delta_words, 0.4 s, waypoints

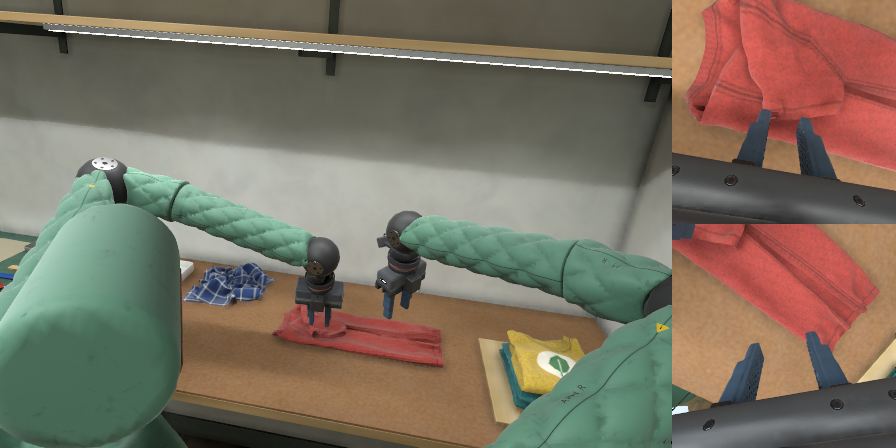R 178 530 901, 3 98 20, 77 -15 62, 45. L 3 620 970, 4 96 27, 99 -1 -12, 28. Base. Camera 680, 3 35 94, 100 -7 0

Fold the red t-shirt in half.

R left 2 tipaway 0 L left 48 up 62 away 69 tipnear 16 tipleft 2
